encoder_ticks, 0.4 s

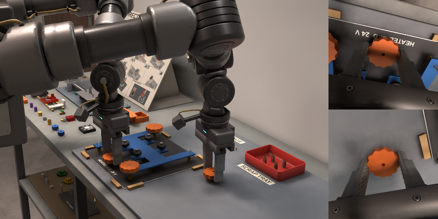R joints 103 19 -124 94 -60 10 -13, 548 -181 895, 0 0 -100, 4 100 0, 46. L joints 98 -7 -108 116 -69 -1 39, 351 -18 904, 0 0 -100, -13 99 0, 46. Torso joints 742. Camera 15 -1104 1456, 38 86 -36, 91 -41 -1
3217,2260,639,3119,1370,2160,1900,46,3167,1966,822,3365,1259,2040,2493,46,742

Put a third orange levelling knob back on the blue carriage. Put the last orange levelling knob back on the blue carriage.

3294,2234,608,3148,1396,2219,1517,36,3233,1993,841,3420,1274,2085,2832,36,740
